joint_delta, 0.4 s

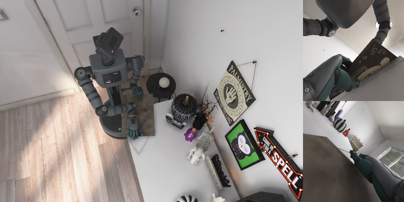R joints 71 -10 -125 86 -164 103 -57, 448 54 742, 49 -21 -85, 85 -9 51, 0, tips 65 96 80, 23 80 105, 4 85 111, -13 79 106, -31 68 91. L joints -43 17 -30 76 23 104 -26, 168 162 764, 100 7 0, 0 0 -100, 34, tips 15 -23 124, 21 -71 126, 4 -71 126, -12 -72 122, -27 -74 109. Torso joints 648. Camera 984 -20 2317, -44 16 -89, 30 96 2

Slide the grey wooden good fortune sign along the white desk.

R549568564582507516441500t500500500i500500500m501498500r500500500l500500500 L526486503510503468488493t500495500i500505500m500504500r500504500l500505500
